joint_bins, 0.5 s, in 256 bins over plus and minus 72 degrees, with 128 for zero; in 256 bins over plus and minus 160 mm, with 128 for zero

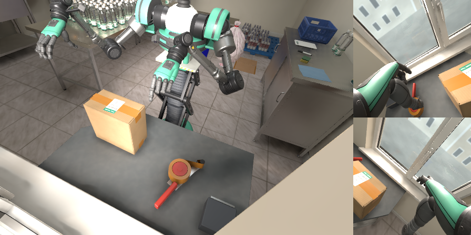R joints 43 27 13 104 -138 106 172, 517 -338 418, 12 12 -99, 96 24 14, 96, tips 15 -37 107, 21 130 107, 4 131 108, -13 131 104, -30 124 84. L joints 49 34 -34 121 28 -95 51, 515 124 384, 23 -11 -97, -97 -7 -23, 56, tips 15 2 124, 15 -95 126, 6 -44 74, -10 -40 66, -22 -39 60. Torso joints 358. Base. Camera 970 382 792, -66 -24 -72, -42 91 8

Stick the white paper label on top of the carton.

done
